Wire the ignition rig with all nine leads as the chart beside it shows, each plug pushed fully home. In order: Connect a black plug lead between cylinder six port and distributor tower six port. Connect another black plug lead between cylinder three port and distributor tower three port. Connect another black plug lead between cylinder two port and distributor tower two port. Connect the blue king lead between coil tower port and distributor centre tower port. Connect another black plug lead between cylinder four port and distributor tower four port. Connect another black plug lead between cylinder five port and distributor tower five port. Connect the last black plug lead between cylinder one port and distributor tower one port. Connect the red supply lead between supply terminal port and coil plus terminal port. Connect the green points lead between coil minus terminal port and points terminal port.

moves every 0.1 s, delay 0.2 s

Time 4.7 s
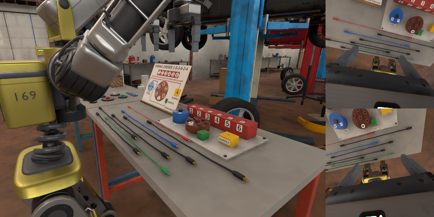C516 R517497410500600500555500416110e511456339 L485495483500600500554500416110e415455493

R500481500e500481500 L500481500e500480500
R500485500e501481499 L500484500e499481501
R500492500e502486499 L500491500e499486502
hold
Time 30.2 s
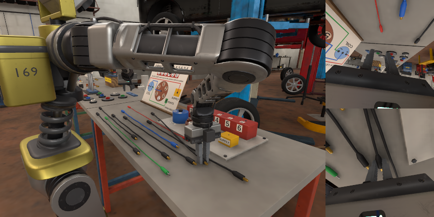C516 R533587388504600493592499539014e532499327 L444553540484571569403500477030e387489514

hold
R500498500
R500494500
R500486500498500499500 L504502497500499500500
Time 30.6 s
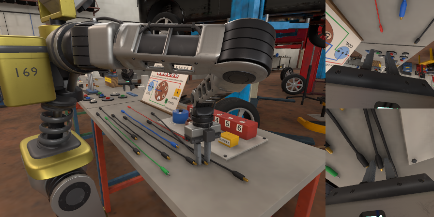C516 R533587387504600492592500539024e533499328 L444553540484571569403500477030e387489514

R500476500494500497503 L512506493500498500500
R501476500488500495510 L525512486500497500508
R501483501481500492500e513492538 L539518478500495501500
R500490501478500491518e513494549 L548522472500494501512
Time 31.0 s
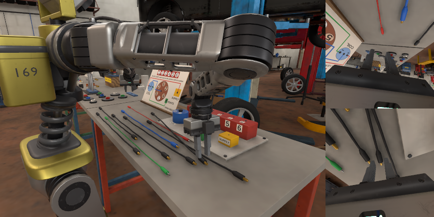C516 R533579387507599486592499539024e533497328 L448555538482571568403500475030e390489514

R500492501478500490500e510496550 L550524470500494500500
R500492501479500490507e506500550 L548524470500495499505
R499493501479500490500e502502550 L547524471500495499500
R499497501481500492500 L540524475500496499500
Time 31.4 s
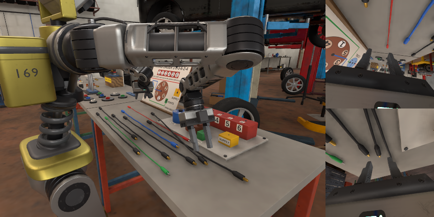C516 R533575388519588456592500539049e538495346 L468564526476570567406499466049e415496510

R499503501486500494500 L527521482500497500500
R499506500492500496500 L515515490500498500500
R499506500 L506510496
R500504500 L502506500
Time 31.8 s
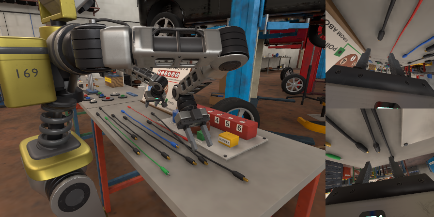C516 R533575388527572436592500539049e538497364 L483574516472570565408499461048e434505500

L500502501
R500501500
hold
hold
R500507499500500500478 L501507500500500500478
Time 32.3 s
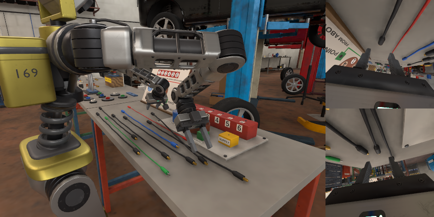C516 R533576388528571435592500539049e538499366 L483576516472571565408500460048e436507498

R500514499 L501515500
R500518500 L501518500
R500517500 L501517500
R500514500 L501515500
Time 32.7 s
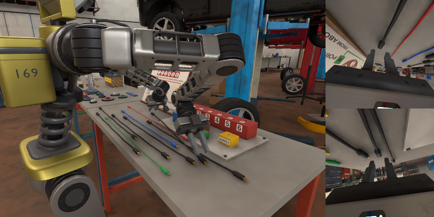C516 R533579388528571435592500539027e538500367 L484579516472571565408500460026e436509497

R500511500 L500511500500500499500
R500507500 L500507500
R500504500 L500504500
R500503500 L500503500
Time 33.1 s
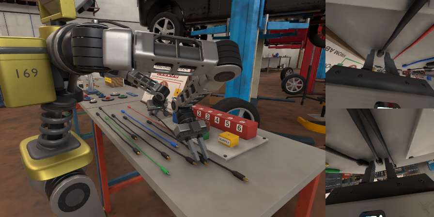C516 R533586388528571435592500539027e537504369 L484585516472571565408500460026e437513495

hold
R500503500500500501473 L500503500500500500473
hold
hold
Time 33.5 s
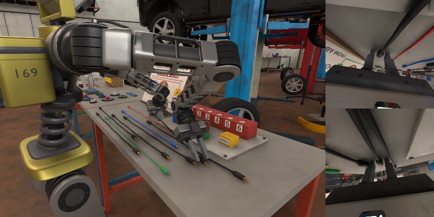C516 R533586388528570435592500539027e537504369 L484586516472571565408501460027e437513495

hold
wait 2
R501498500501500500500 L501498501499501499500
R503493500503501501500 L502493500497500497500
R511483502510503502500 L506482496493496492500e493484510
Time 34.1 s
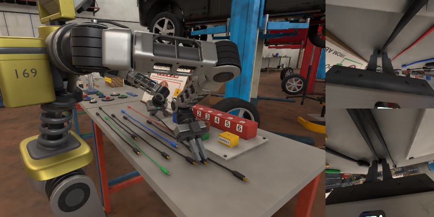C516 R532586388528570435592500539014e537505369 L484586515472570565408500460014e437514495

R520476505517505504500 L510473491488493487500
R530478508523506506500 L515474485483491482500
R537484510526507506500 L519480482480489480500
R541486512528508505500e495490454 L524482480480488479500
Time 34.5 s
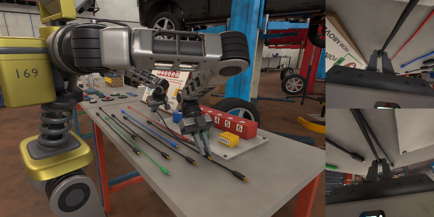C516 R537579389523580445593497535014e538499359 L486579514477579556411506455014e434508499

R541486515528508505500 L529481476481488478500
R540484519527508505500 L534480471483488478500
R539483522526507504500 L537480468484488479500
R535483527524507503500 L541481462484489480500
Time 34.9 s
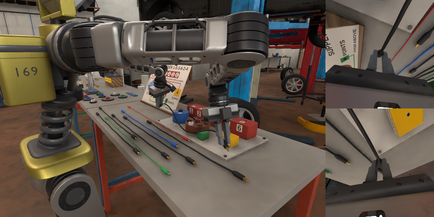C516 R554573394512597479597493522014e536494339 L496570504498596528424516438014e428505503

R530484532523507503500 L543483458484489481500
R526485537523506503500 L543486456484490482500e514508491
R524486539524506503500e502503506 L543490455484490482500e514509490
R522485539524506503500 L543491455485490481500
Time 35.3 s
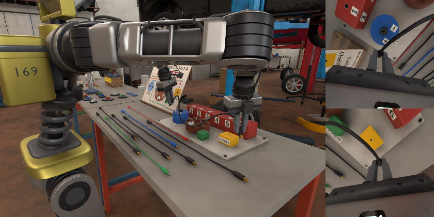C516 R568566403507599510599492510014e535495334 L511562491521598508439519423014e430508502

R522484539524507503500 L542493456484490481500
R521487537524507503500 L541497458484491482500
R520489535523506502500 L540501462485491482500
R516494529518505502500 L533505471488492486500
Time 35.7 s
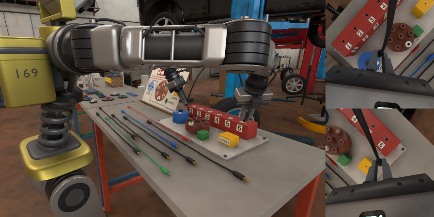C516 R579559420505590544600495499014e536497338 L529558471546588490457513411014e436513496

R510501522512504501500 L524508480492495491500
R505504513 L514508490497498495500
R501504506502500500500 L507506497499499497500
R499502503
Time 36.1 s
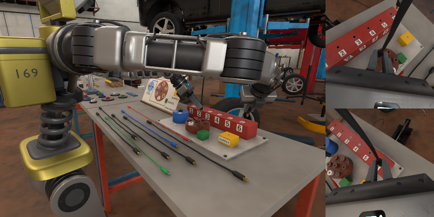C516 R588556434508572569599500488014e537503343 L545559455566572480470500405014e440522488

hold
L500500500
hold
R500500500
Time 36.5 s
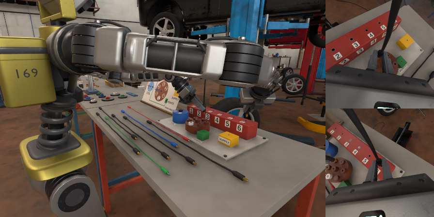C516 R588557436508571570599500488014e537505344 L547560454568570479471500404014e441523487

hold
hold
hold
R500504500500501500500 L500506501500500501500
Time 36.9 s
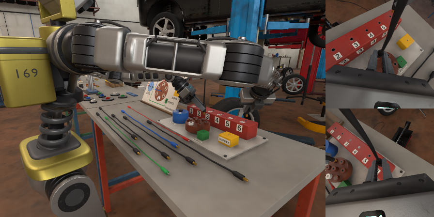C516 R588557436508571570599500488014e537505344 L547561454568570480471500404014e441523487

R499509500 L501512501
R499511500 L501514501500501501500e501501498
R500510500 L500512500
R500510500 L500509500501500500500
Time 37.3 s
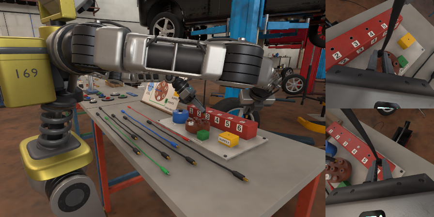C516 R588558436509571570599500488014e537505344 L547562454568571480471500404014e441524486

R500509500 L500509500
R500506500 L499506500
hold
R500504499499500501500
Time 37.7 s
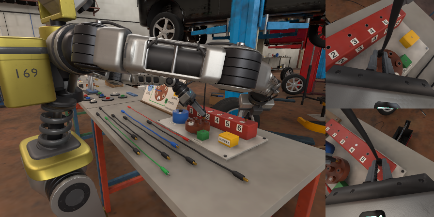C516 R588562436509570570599500488014e537507345 L548567454568571480471501404014e441525486

hold
hold
hold
hold
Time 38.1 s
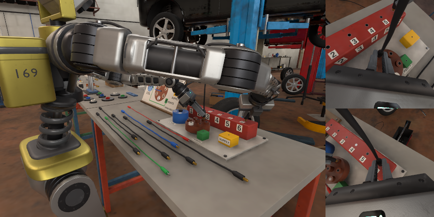C516 R588563436509570571599500488014e537508345 L548567454568570480471501404014e441525486

R500509499e500499502 L499509500
R500515499 L499515500
R500519499 L499520500
R500523498 L499524500
